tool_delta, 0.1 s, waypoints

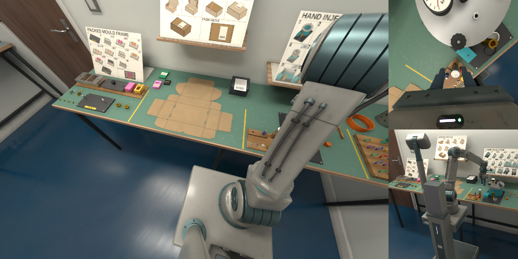R 470 495 371, 0 100 1, 51 1 -86, 40. Base. Camera 635, 0 85 53, 100 0 0

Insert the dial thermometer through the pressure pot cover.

R462503518499500482500 B500500501
